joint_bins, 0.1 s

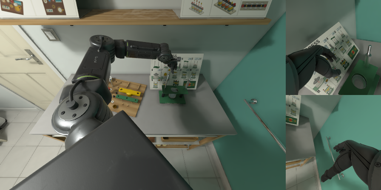R joints 133 57 -119 115 -97 67 -122, 520 -229 406, 0 0 -100, 100 0 0, 81, tips 13 -10 103, 18 89 104, 3 90 105, -11 90 102, -24 88 86. L joints 93 61 -104 92 64 -43 71, 625 316 244, 13 -30 -95, -94 -34 -2, 32, tips 13 -17 105, 20 -62 105, 5 -62 105, -8 -34 55, -18 -33 48. Torso joints 819. Base. Head 48 52. Camera 104 56 662, 41 46 -79, 74 -67 0

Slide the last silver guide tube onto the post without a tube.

128 128 128 128 128 128 128 255 128 128 128 128 128 128 128 128 128 128 128 128 128 128 128 128 138 129 130 129 127 122 102 128 128 128 128 128 128 128 128 128 128 128 128 128 128 128 128 128 128 128 128 128
